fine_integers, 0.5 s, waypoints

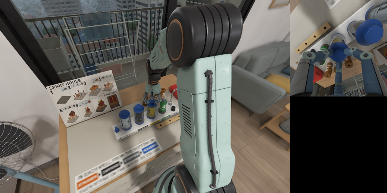R 409 -181 202, 0 0 -100, 97 25 0, 33, tips 0 -24 145, 21 11 145, -21 13 145. Base. Camera 35 161 749, 56 -43 -71, -61 -79 0
40922,-18138,20201,19229,24798,4,3253,0,-2431,14504,2101,1126,14502,-2122,1254,14537,0,0,0

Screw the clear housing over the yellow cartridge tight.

40867,-18233,20148,28604,12873,103,1753,0,-742,13713,-186,25,13211,180,-132,13140,-7,-8,-4
